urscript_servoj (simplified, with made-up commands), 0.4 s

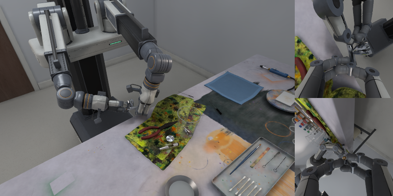R joints 14 69 82 79 -69 115, 625 -82 35, 48 83 -30, -68 14 -72, 0, tips 0 -9 129, 12 13 133, -12 -1 126. L joints -14 86 260 18 -96 -17, 655 -56 12, -23 -26 -94, -85 53 6, 0, tips 0 -7 114, 12 5 127, -12 7 125. Torso joints 596. Camera 1149 -351 543, -65 44 -62, 59 81 -3
right: servoj([0.2436, 1.2111, 0.082, 1.3727, -1.2088, 2.0120])
right: rq_move(255)
right: set_thumb([0.000, -0.009, 0.129])
right: set_index([0.012, 0.013, 0.133])
right: set_middle([-0.012, -0.001, 0.126])
left: servoj([-0.2425, 1.5068, 0.260, 0.3088, -1.6672, -0.3017])
left: rq_move(255)
left: set_thumb([0.000, -0.007, 0.114])
left: set_index([0.012, 0.005, 0.127])
left: set_middle([-0.012, 0.007, 0.125])
set_torso([0.596])

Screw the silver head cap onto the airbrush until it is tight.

right: servoj([0.2422, 1.2114, 0.081, 1.3749, -1.1989, 2.0123])
right: set_thumb([0.000, 0.009, 0.115])
right: set_index([0.012, -0.009, 0.118])
right: set_middle([-0.012, -0.009, 0.121])
left: servoj([-0.2422, 1.5086, 0.259, 0.3098, -1.6706, -0.3018])
left: set_thumb([0.000, -0.008, 0.121])
left: set_index([0.012, 0.014, 0.119])
left: set_middle([-0.012, 0.014, 0.121])
